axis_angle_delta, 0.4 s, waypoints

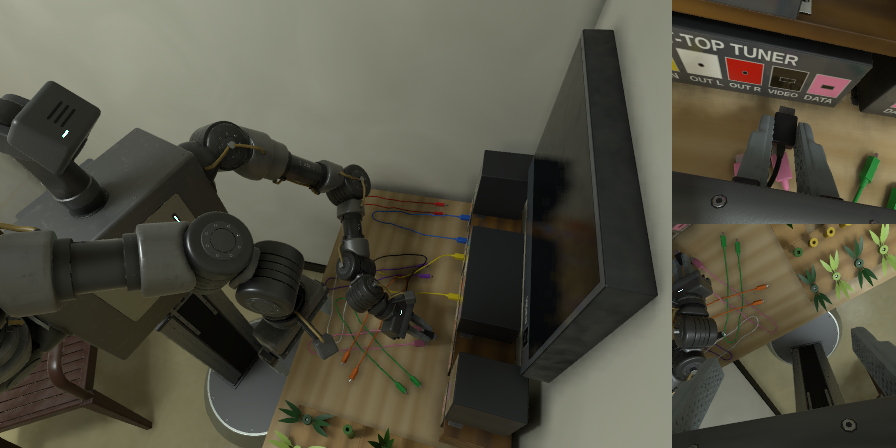R 455 35 467, 0 0 -100, 0 -100 0, 110. L 574 285 70, 75 17 -64, 23 -97 0, 19. Base. Camera 692 -75 1084, -42 43 -80, 82 55 -13

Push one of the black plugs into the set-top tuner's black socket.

right position: 0.0 0.0 0.0
left position: 3.3 0.7 -1.5; rotation: -0.01 -0.01 1.00 3.9; gripper: 0.0
base: 0.0 0.0 0.0
